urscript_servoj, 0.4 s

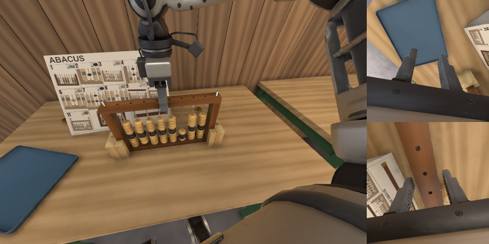R joints 130 28 -114 102 -57 81 -12, 405 -93 199, 1 0 -100, -97 24 0, 48. L joints 119 46 -103 61 -77 107 -139, 514 374 252, -1 0 -100, 45 -89 -1, 36. Torso joints 320. Base. Head -23 44. Camera 116 -32 396, 66 -28 -70, -39 -92 0
servoj([2.2640, 0.4843, -1.9838, 1.7825, -0.9894, 1.4096, -0.2105]) # right
rq_move(143) # right
servoj([2.0745, 0.8099, -1.8023, 1.0731, -1.3359, 1.8637, -2.4224]) # left
rq_move(171) # left
set_torso([0.320])
set_base([0.000, 0.000, 0.0000])
set_head([-0.4002, 0.7688])

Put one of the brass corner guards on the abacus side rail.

servoj([2.2680, 0.4877, -1.9794, 1.7773, -0.9857, 1.4197, -0.2155]) # right
rq_move(120) # right
servoj([2.0750, 0.8103, -1.8023, 1.0743, -1.3358, 1.8636, -2.4218]) # left
set_base([0.000, 0.000, -0.0001])
